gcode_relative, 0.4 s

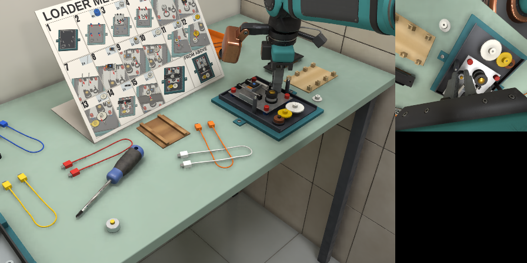R 535 261 895, 0 0 -100, -99 -11 0, 13. Base. Camera -414 302 1460, 79 13 -61, 16 -99 0

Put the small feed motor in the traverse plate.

G91 G1 X0.0 Y0.0 Z0.0 A0.0 B0.0 C0.0 S28.4
